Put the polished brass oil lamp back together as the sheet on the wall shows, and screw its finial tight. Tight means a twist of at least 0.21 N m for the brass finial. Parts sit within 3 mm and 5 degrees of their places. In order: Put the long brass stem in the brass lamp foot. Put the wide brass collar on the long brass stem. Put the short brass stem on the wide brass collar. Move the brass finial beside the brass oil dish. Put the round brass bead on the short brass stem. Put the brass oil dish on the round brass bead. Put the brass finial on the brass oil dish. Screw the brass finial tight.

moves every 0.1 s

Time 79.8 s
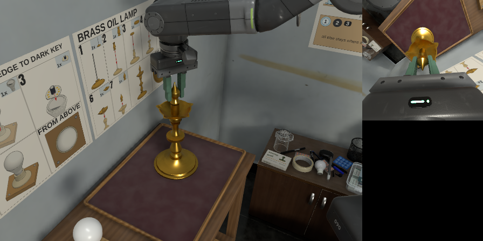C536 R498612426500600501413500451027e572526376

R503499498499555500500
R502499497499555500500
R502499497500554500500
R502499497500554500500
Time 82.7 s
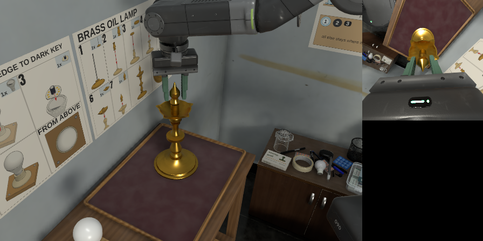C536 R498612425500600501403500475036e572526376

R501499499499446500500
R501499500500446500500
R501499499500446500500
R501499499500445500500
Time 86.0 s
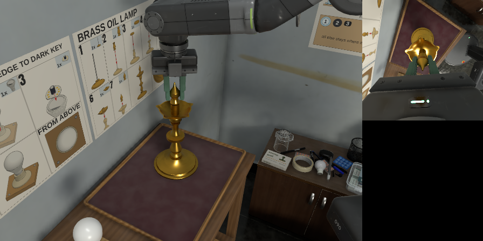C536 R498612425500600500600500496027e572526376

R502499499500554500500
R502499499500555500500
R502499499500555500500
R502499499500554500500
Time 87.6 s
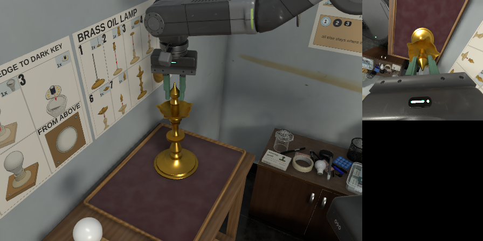C536 R498613426500600500402500522027e572526376

R502499498500554500500
R502499498500554500500
R501499498500555500500
R501499498500555500500
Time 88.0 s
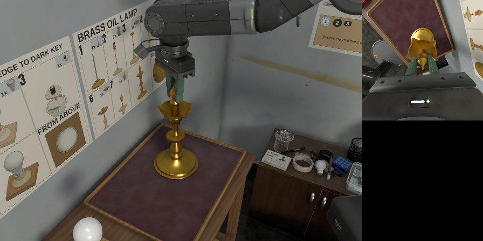C536 R498613426500600500451500587027e572526376

R501499498500554500500
R501499498500550500515
R501499499500531500509
R501499499500511500500
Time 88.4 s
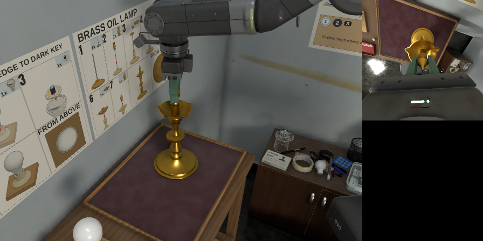C536 R498613425500600500514500599027e572526376

hold
hold
hold
hold
hold
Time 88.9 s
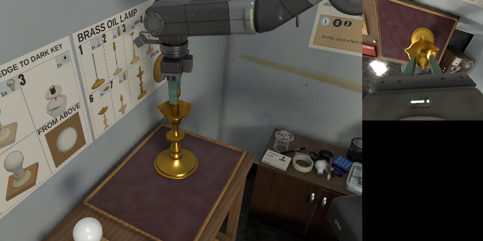C536 R498613425500600500518500598036e572526376

R501499499500477500500
R501499499500454500500
R501499499500446500500
R501499499500446500500
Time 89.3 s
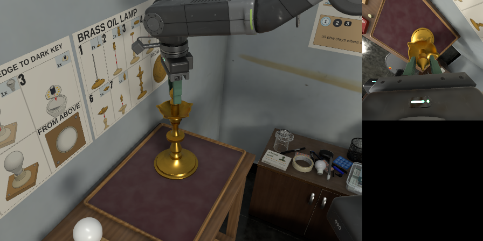C536 R498613425501600500474500596036e572526376

R501499499500446500500
R501499499500445500500
R501499499500445500500
R501499499500446500500
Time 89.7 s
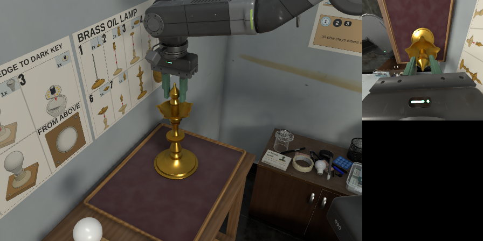C536 R498613425500600501407500536036e572526376

R501499499500446500500
R501499499500446500500
R502499499500446500500
R502499500500446500500
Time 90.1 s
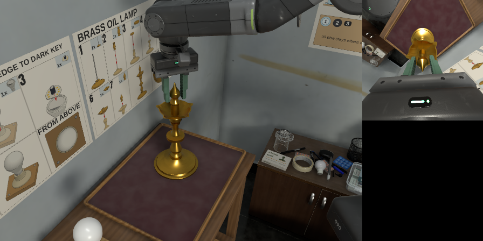C536 R498613425500600501410500455036e572526376

R501499500500445500500
R501499499500445500500
R501499499500446500500
R501499499500446500500
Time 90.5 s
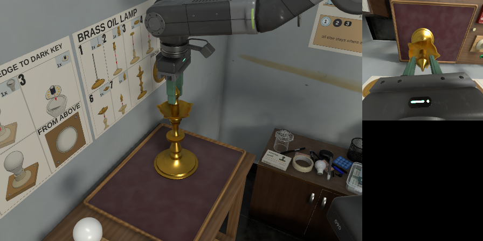C536 R498613425500600500463500407036e572526376

R501499499500446500500
R501499499500446500500
R501499499500446500500
R501499499500445500500
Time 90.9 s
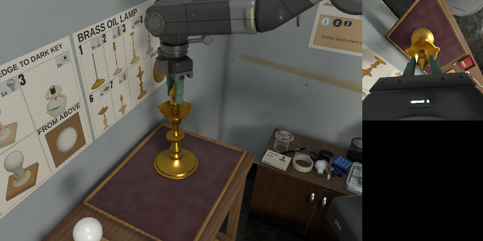C536 R498613425500600500553500415036e572526376

R501499499500445500500
R501499499500446500500
R501499499500446500500
R501499499500446500500
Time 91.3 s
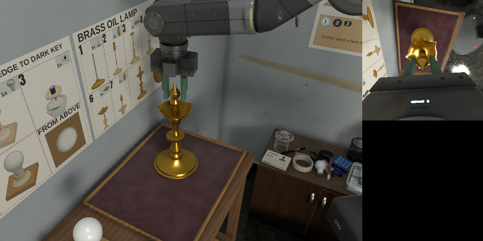C536 R498613425500600499598499482036e572526377

R501499499500446501500
R501499499500445501500
R502498499500445500500
R502499499500450500500
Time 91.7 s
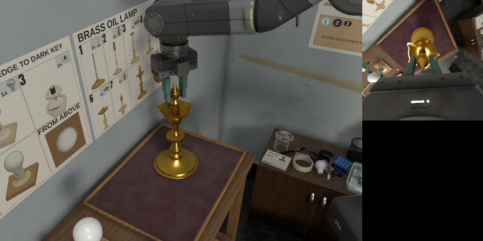C536 R498613425501600499579500561036e572526377

R501499499500469501500
hold
hold
R501499499500500500464
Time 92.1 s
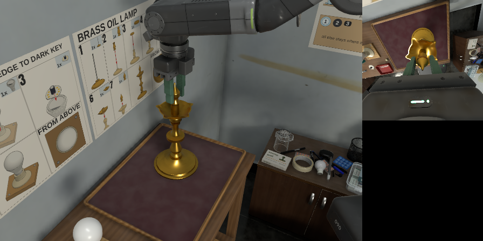C536 R498612425500600499560500580036e572526376

hold
hold
hold
R501499499500504500500
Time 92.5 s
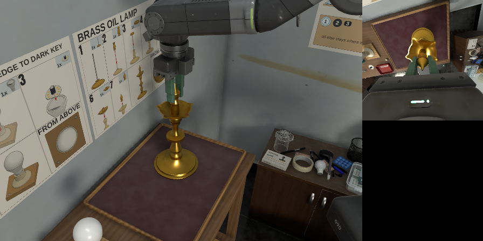C536 R498612425500600499560500580027e572526376

R501499499500523500500
R501499499500544500500
R501499499500553500500
R501499500500554500500
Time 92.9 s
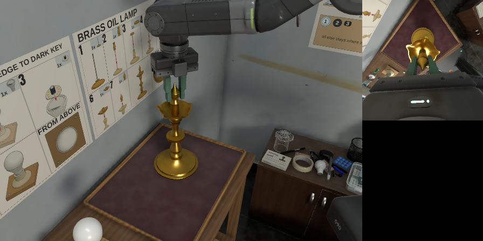C536 R498613425500600499596500527027e572526376

R501499500500554500500
R502499500500554499500
R502499499500554499500
R502499499500555499500
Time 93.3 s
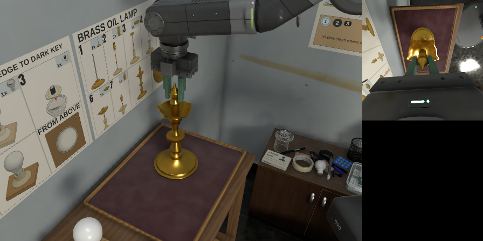C536 R498613425499600500585500447027e572526376

R502499499500555499500
R502499499500554499500
R502499499500554500500
R503499499500555500500
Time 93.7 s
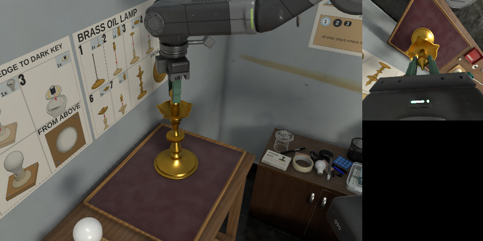C536 R498613425499600500518500402027e572526376

R503499499500555500500
R503499499500554500500
R503499499500554500500
R503499498500554500500
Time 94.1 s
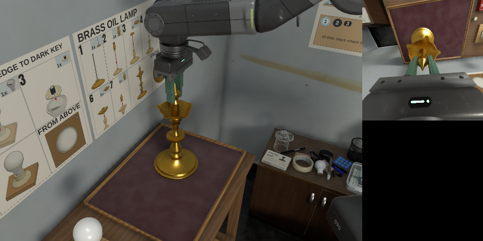C536 R498613426499600501448500415027e572526376

R502499498499554500500
R502499498499555500500
R502499498500555500500
R502499498500554500500
